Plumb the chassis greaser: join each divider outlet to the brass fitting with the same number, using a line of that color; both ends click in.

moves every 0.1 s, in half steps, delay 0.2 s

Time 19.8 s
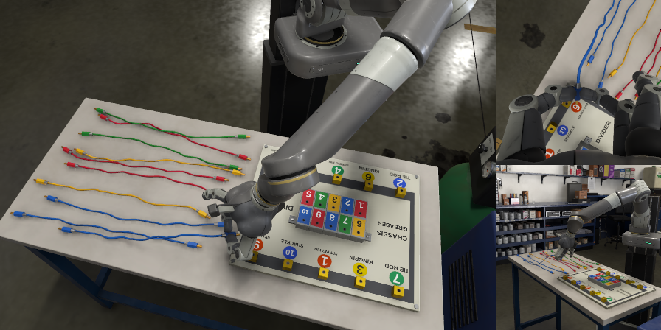C557 R489698336451587494474492596004t500484658i530602672m500512660r470602673e586594402

R563486524492484539500
R570490519490484539500t500515491i500498502m500476483r500497501
R576492514490484539500
R576496512490486539500i500497502m500475482r500498501
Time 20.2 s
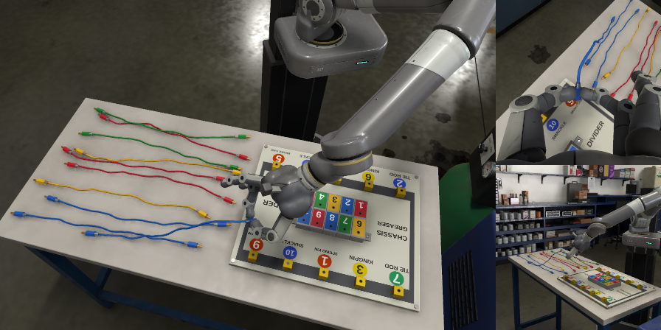C557 R503694341430569481464489592004t500485658i530600673m500512661r470599674e615604416

R570504515490490537500t500516490i500496502m500474481r500498501
R568508515489490535500e582640594
R568514519489492533500i500497501r500498501e560634596
R565530530489494529500
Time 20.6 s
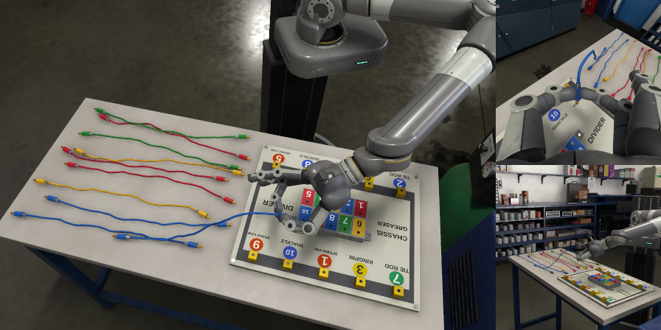C557 R519694344417546469458485590004t500485658i530597676m500512661r470597675e638632436

R556544533490496523500
R535554531495498513500e505620574
R519560524498500504500e495592549
R507552513e494552525
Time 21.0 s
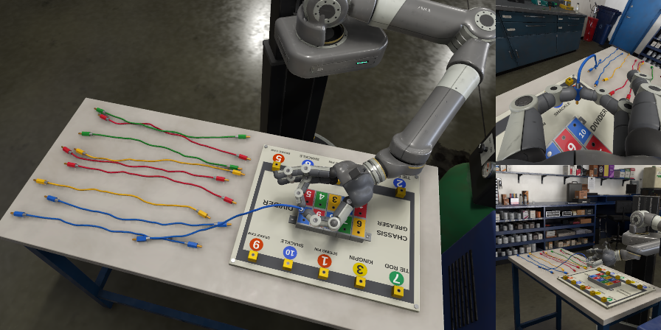C557 R531703351412529463458485589004t500485658i530595676m500512661r470596675e644661457

R503542506502500500500e496516502
R500528502e499496492
R500516500e501492494
R500508500e500498496
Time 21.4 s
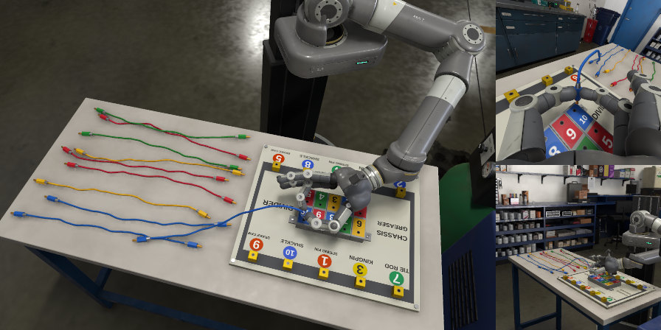C557 R532711352411528463458484589004t500485658i530595676m500512661r470596675e643668460

Re500500498
hold
hold
hold
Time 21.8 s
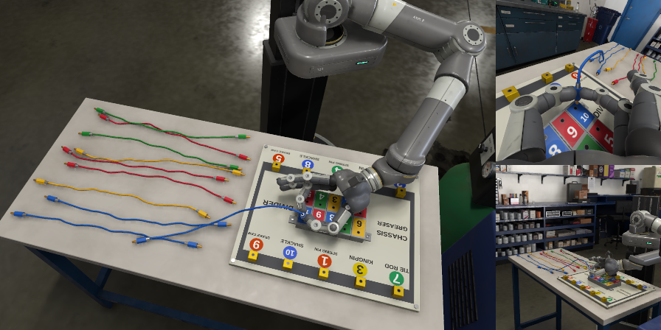C557 R532712352412529463458484589004t500485658i530595676m500512661r470596675e643667459

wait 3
R500502500
R502508500e500498498
R502512500e500498496
R502514502e500498498
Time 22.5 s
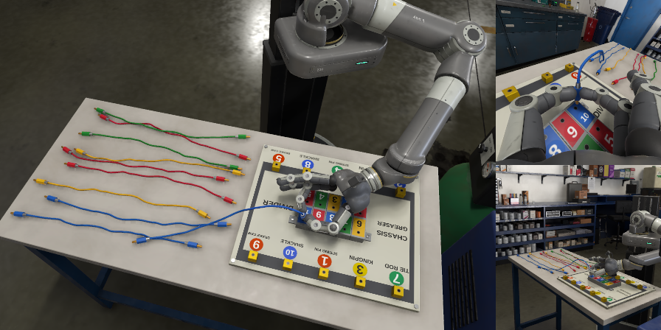C557 R532713352412529463458484589004t500485658i530595676m500512661r470596675e643667459

R502514502e500498498
R502512502e500498498
R500510502
R502506504
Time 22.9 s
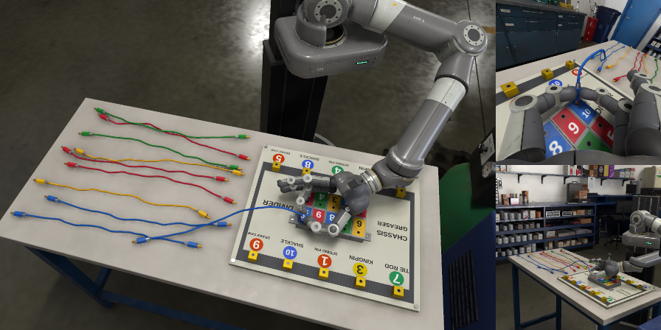C557 R532716353412529463458484589004t500485658i530595676m500512661r470596675e643667458

R505504506
R507506509
R509506513
R509506513
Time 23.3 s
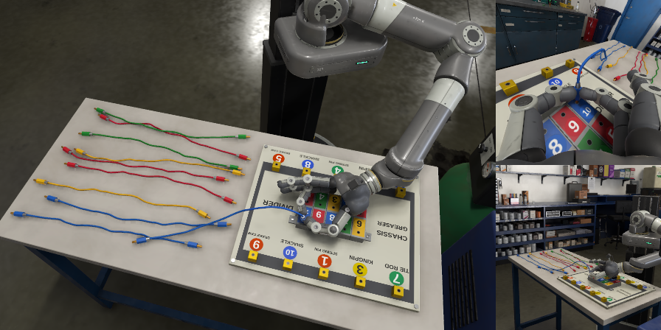C557 R533717353411528463458484589004t500484659i530595676m500512661r470596675e643668459

R507508509
hold
R505506506
hold
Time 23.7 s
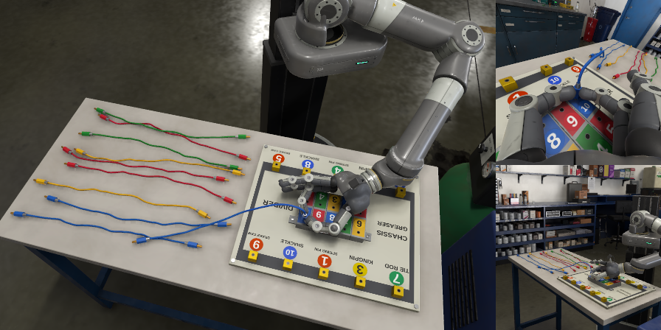C557 R533717354411528463458484589004t500483660i530595676m500511660r470596675e643668461

hold
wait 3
R502504504t500509494m500486491
R502502502t500499500m500499500
Rt500498500m500501500
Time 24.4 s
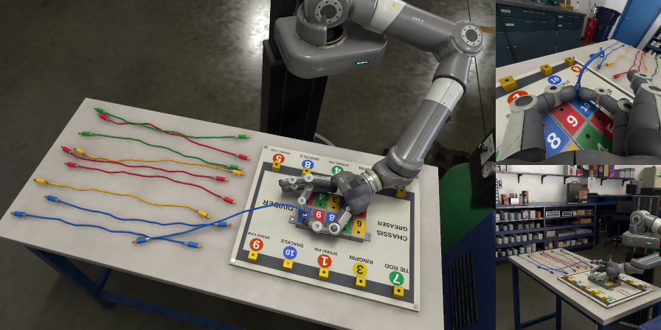C557 R533717354411528463458485589004t500483660i530595676m500511661r470596675e643669461

Rt500497500m500503500
R500500502t500496500m500504500
R498498502t500496499i500509496m500506499r500508496
R498494500t500498499i500519490r500518490
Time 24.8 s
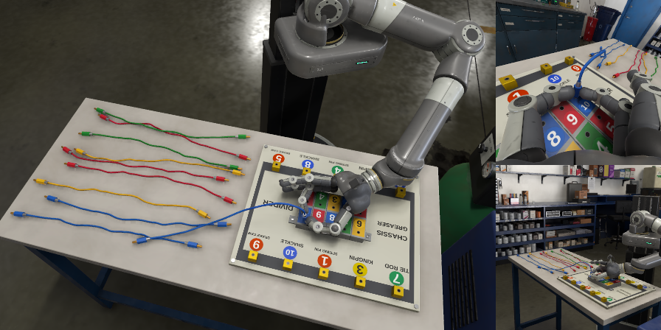C557 R534718355412529463458484589011t500480660i530595676m500514661r470596675e643668461

R498490498t500500498i500523486r500520488
R496484498i500519487m500501500r500519487
R494482501t500507499i500514489m500496500r500514489e500500502
R494484501m500495500e498508504
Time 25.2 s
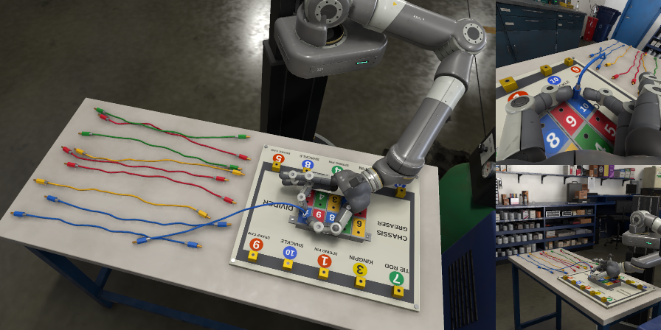C557 R533715354412529463458484589016t500479658i530617664m500518660r470615664e643666461

R498488498m500495500e498508504
Rt500501499m500495500e500502502
Rt500498499m500495500
Rm500495500
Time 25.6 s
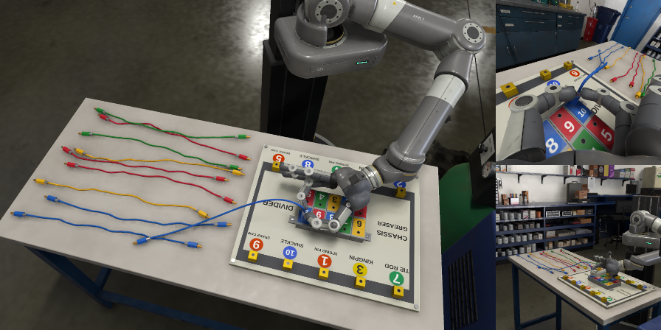C557 R533713354412529463458484589004t500484658i530624657m500512660r470624657e643667461

R500502500t500498500m500495500
R500508500t500504498i500499501m500494496r500498502
R502514502t500508496i500494505m500490493r500495505e500500500
R502518504t500510495i500491508m500489492r500493506e500498498
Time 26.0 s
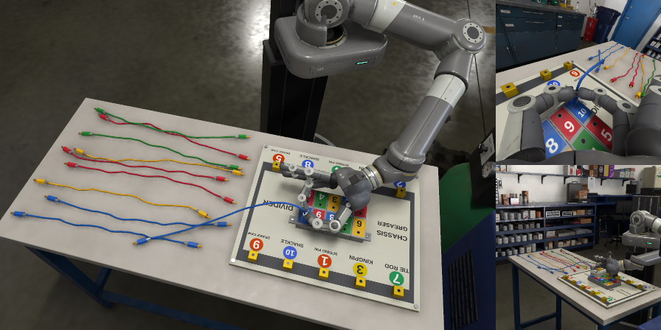C557 R533713354412528463458484589002t500482658i530624657m500508660r470624657e643668461

R502520504t500512494m500485491r500492506e500498496
R500520502t500514493i500492506m500483489r500492506e497504494
R500526502t500515491i500492506m500480487r500492506e498508498
R498528504t500517490i500492506m500478485r500492505
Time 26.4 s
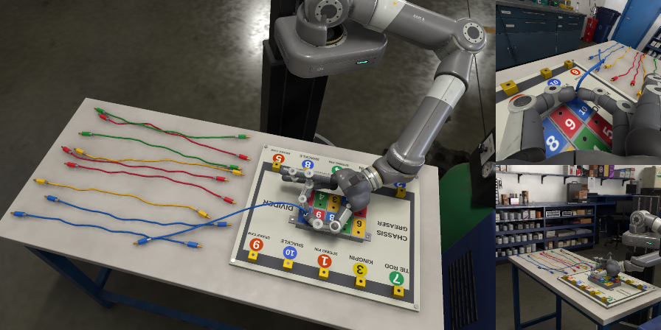C557 R533714354412528463458485589001t500483658i530615665m500508659r470615664e643667461

Rt500517490i500493505m500476484r500492505
R498528500i500497502r500492505
R498528498t500518489r500492505e499500490
Rr500492505
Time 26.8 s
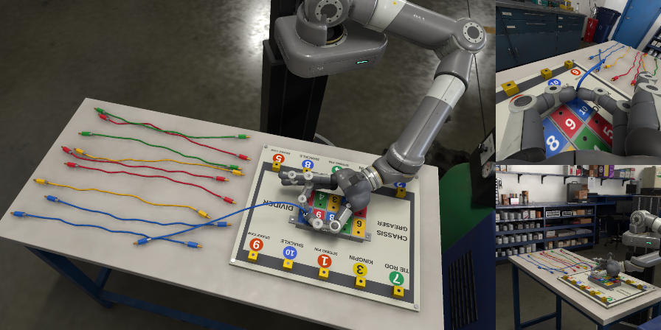C557 R533715354412528462458486589001t500484658i530607671m500509659r470605671e643667461

R498526498
hold
hold
Rt500515490i500505497m500478485r500502499
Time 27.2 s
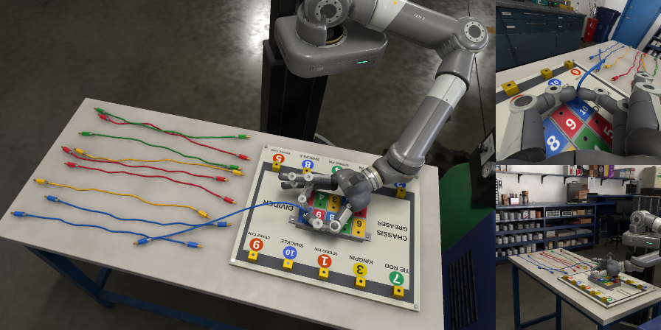C557 R533715354412528463458486589001t500484658i530605672m500509659r470598675e644666460

R498522498t500506496i500505496m500491493r500512492e496516500
R500518500t500496499i500512491m500507499r500520487
R502512502t500492500m500512501r500517489
R513502509t500490501i500512491m500514502r500517487e502506520
R525488513t500490502i500510492m500509502r500510492e501512534
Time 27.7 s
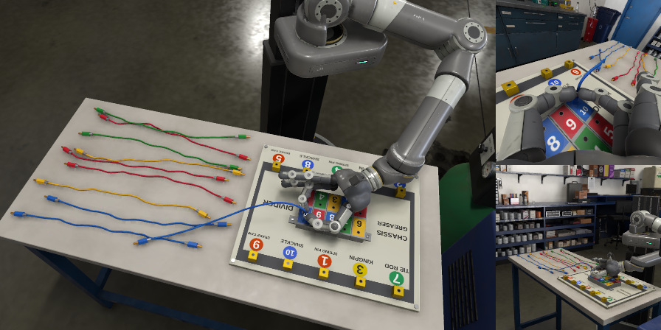C557 R533715354412528463458485589007t500483657i530615665m500514658r470615665e643666460

R530464515t500492501e502510540
R520442516t500498500m500500501e504500538
R501430514500502500500t500501500m500499500
R483422514502504498500
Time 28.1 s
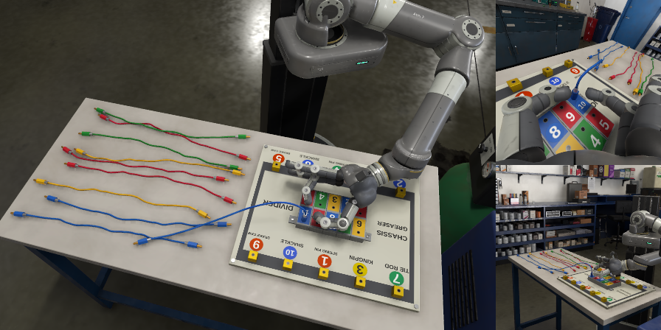C557 R538707357412529463457484589025t500474658i530624658m500522660r470625657e644667469

R463426514503512490500
R447436515504520481500
R435452515507528471500
R427466515510534459500e473396388
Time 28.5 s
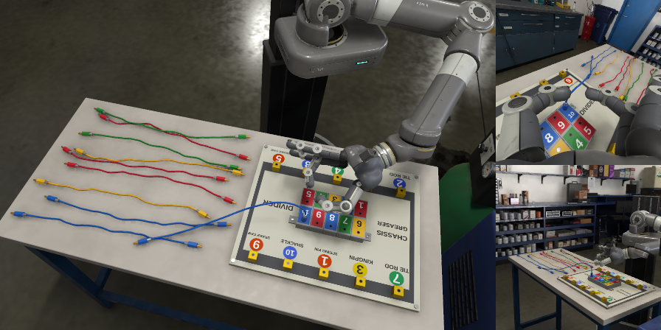C557 R533693360411535469462485591023t500476658i530624658m500522660r470625657e646649462

R427476515509538451500e456422378
R431486515507540449500e437410374
R433494515503538447500e415386378
R431500515499538448500
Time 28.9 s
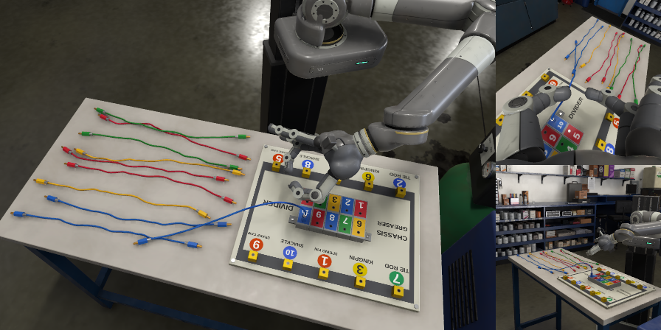C557 R518687365423563495483488598022t500476658i530624658m500521660r470625657e637627435

R435506515495536450500
R441516514493534452500
R445524516491532453500
R445530516487532455500
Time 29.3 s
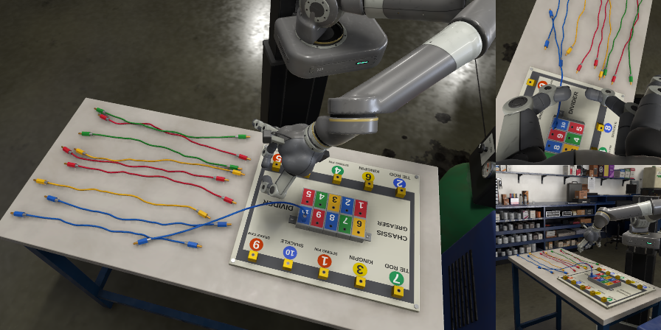C557 R503689369458590513511491599022t500476658i530624658m500521660r470625657e612604413

R447538515486532457500
R449550515486530463500
R449564515487528471500
R455574515490522481500
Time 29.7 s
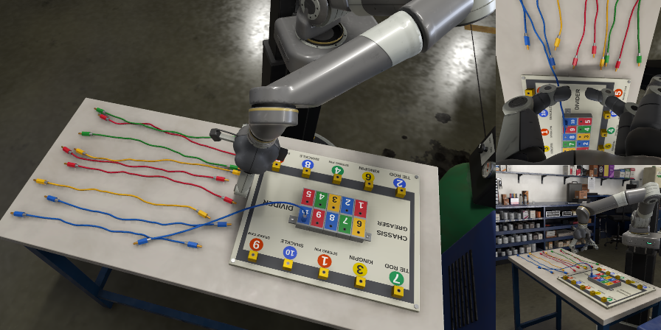C557 R492698372492599510532493594022t500476658i530624658m500521660r470625657e583594400

R463576512493514491500
R475570509
R486560505498502500500
R492542503
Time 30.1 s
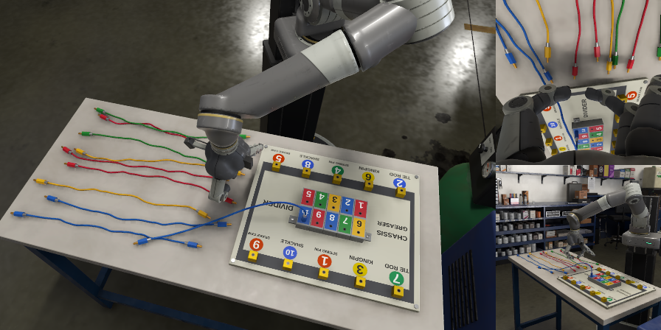C557 R484714374503600505543494590022t500476658i530624658m500521660r470625657e568601392

R496526502
R498514502
hold
R500500500
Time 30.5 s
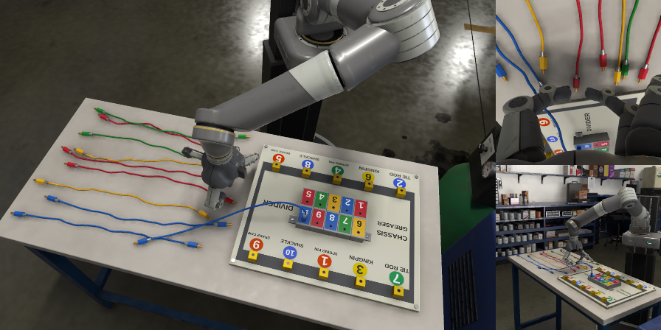C557 R483721375503600505543495590022t500476658i530624658m500521660r470625657e566605389

hold
hold
R500508500
R500516500
R502526498
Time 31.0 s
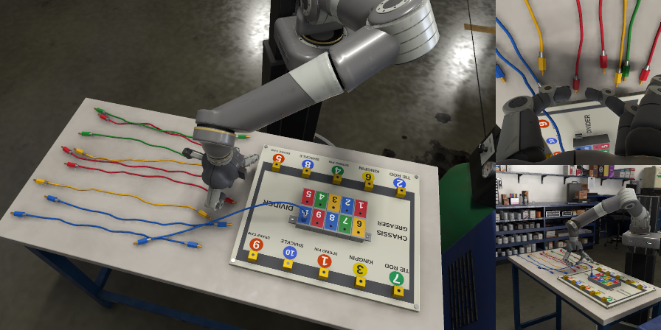C557 R482722375502600504543495590022t500476658i530624658m500521660r470625657e566605389

R502534498500502500500
R502534498
R502528500
R502518500
